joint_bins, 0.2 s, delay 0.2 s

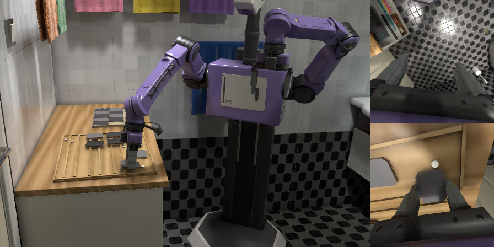R joints 128 -11 -14 76 30 -59 60, 613 -276 30, 7 -11 -99, 80 59 -1, 52. L joints 152 28 49 84 0 -116 77, 486 172 317, 0 0 -100, 0 100 0, 94. Torso joints 652. Base. Camera 1651 367 597, -87 -36 -33, -39 92 3

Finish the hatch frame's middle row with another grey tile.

146 133 127 151 126 133 116 120 128 128 128 128 128 128 128 255 128 128 128 128
